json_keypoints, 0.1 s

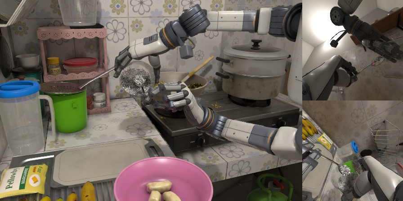R 511 -215 258, 8 -47 -88, 95 -22 21, 96, tips 15 -10 123, 22 105 124, 4 97 126, -13 93 122, -28 97 106. L 516 -80 236, 100 -9 -3, -5 -25 -97, 0, tips 15 -40 125, 23 -54 125, 6 -53 125, -10 -43 56, -22 -41 51. Camera 686 485 455, -28 -89 -35, -96 30 0
{"right": {"points": [501.4, -159.2, 364.0, 456.1, -202.8, 246.4, 566.8, -227.9, 270.4], "thumb": [14.6, -9.9, 123.1], "index": [21.6, 104.8, 124.4], "middle": [4.5, 97.4, 126.4], "ring": [-12.8, 93.5, 121.6], "little": [-27.7, 97.4, 105.9]}, "left": {"points": [396.2, -69.8, 238.9, 515.2, -82.8, 226.2, 516.2, -77.8, 245.5], "thumb": [14.9, -39.7, 124.9], "index": [23.5, -53.6, 125.0], "middle": [5.9, -52.6, 124.5], "ring": [-10.3, -43.1, 56.0], "little": [-21.9, -41.5, 50.9]}}

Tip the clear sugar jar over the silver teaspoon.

{"right": {"points": [495.2, -190.5, 365.2, 464.0, -225.9, 243.9, 557.1, -254.3, 270.2], "thumb": [14.9, 32.9, 124.0], "index": [22.4, 87.0, 128.7], "middle": [2.7, 80.4, 125.4], "ring": [-12.6, 97.7, 121.7], "little": [-27.3, 98.0, 106.0]}, "left": {"points": [395.9, -69.8, 239.2, 514.9, -82.8, 226.5, 515.9, -77.8, 245.8], "thumb": [16.0, -50.3, 121.6], "index": [22.9, -50.3, 123.8], "middle": [5.5, -46.4, 121.3], "ring": [-10.7, -42.6, 55.7], "little": [-21.5, -41.5, 50.8]}}
